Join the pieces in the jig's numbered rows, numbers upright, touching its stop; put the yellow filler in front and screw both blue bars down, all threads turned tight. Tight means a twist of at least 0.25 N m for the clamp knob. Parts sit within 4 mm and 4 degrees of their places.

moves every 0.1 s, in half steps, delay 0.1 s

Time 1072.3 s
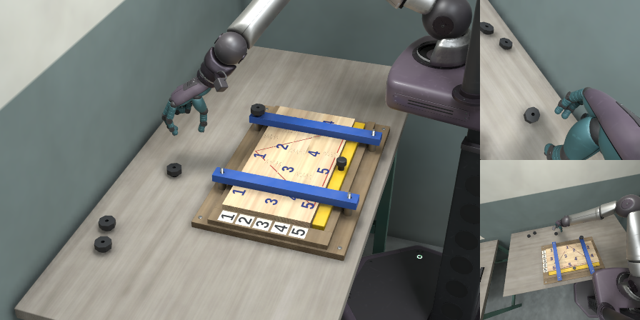C536 R460764638500600500400500495049t515514625i524579625m507579625r490540566l479539559e545667693

R466598472
R486592488
R497570495500500502500
R500540500
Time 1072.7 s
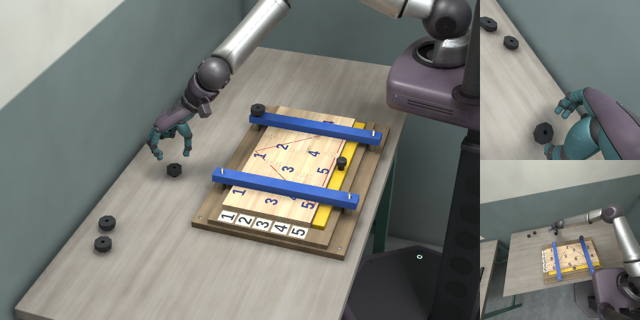C536 R452778632500600500400500493049t515514625i524579625m507579625r490540566l479539559e538680685

R502518502
hold
hold
hold
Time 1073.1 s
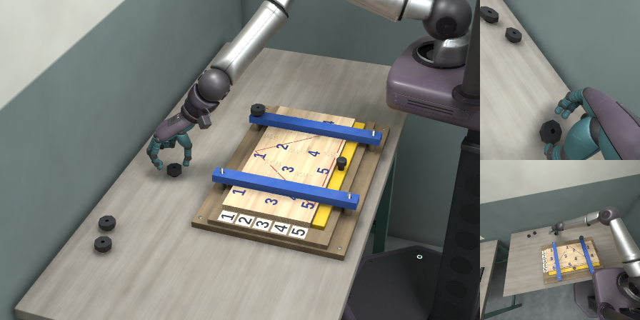C536 R451783632500600500400500493049t515514625i524579625m507579625r490540566l479539559e537683684

R504506501
R504514501
R504522501
R504522501
R504516501
